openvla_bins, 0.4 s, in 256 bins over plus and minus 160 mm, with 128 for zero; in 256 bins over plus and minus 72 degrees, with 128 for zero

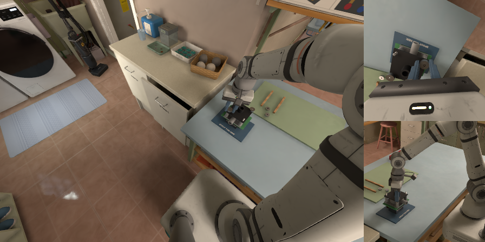R 228 -56 620, 0 53 85, -95 -26 16, 24. Base. Camera 626, 0 -53 -85

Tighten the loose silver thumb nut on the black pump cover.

128 128 128 128 157 174 47 128 128 128
